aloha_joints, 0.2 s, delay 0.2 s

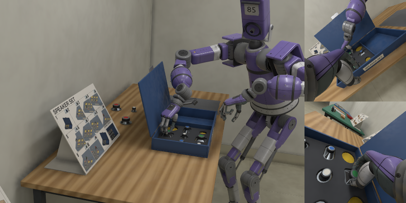R joints 109 21 -109 83 38 -44 74, 624 -4 45, 11 4 -99, 95 29 12, 29, tips 14 25 124, 23 69 125, 6 69 125, -10 43 55. L joints 81 81 -65 135 75 -44 4, 400 186 147, 6 -6 -100, -65 76 -9, 26, tips 15 -26 124, 24 -67 126, 6 -67 125, -10 -40 66. Torso joints 411. Base. Camera 1563 1386 771, -49 -81 -32, -86 50 4
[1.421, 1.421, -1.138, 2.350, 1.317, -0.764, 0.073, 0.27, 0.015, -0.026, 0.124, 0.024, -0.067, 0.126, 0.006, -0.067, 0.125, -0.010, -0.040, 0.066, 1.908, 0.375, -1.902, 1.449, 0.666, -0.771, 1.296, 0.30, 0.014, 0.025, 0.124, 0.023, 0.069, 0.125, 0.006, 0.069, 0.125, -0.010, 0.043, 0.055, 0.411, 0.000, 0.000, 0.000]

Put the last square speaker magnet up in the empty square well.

[1.421, 1.421, -1.138, 2.350, 1.317, -0.764, 0.073, 0.27, 0.014, -0.026, 0.124, 0.024, -0.067, 0.126, 0.006, -0.067, 0.125, -0.010, -0.040, 0.066, 1.907, 0.375, -1.901, 1.448, 0.665, -0.771, 1.296, 0.40, 0.014, 0.020, 0.124, 0.024, 0.074, 0.125, 0.006, 0.074, 0.125, -0.010, 0.043, 0.056, 0.411, 0.000, 0.000, 0.000]
